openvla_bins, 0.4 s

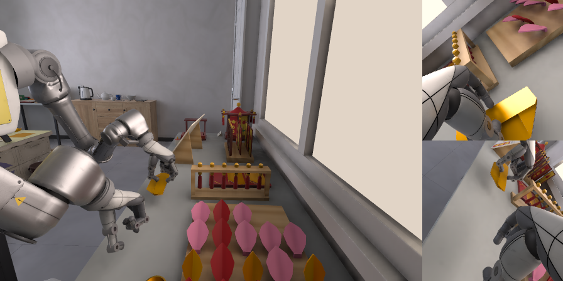R -191 229 502, 15 97 19, 28 -23 93, 26, tips 15 21 122, 17 80 124, 7 47 80, -11 44 72. L -174 146 776, -5 96 27, -100 -5 -1, 12, tips 16 -30 122, 18 -70 123, 7 -48 72, -11 -45 64. Base. Camera 412, 2 -96 -27

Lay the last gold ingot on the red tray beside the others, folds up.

128 128 128 128 128 128 66 128 128 128 128 128 128 128 128 128 128 128 128 141 106 203 128 128 128 0 128 128 128 128 128 128 128 128 128 128 128 128 128 128 128
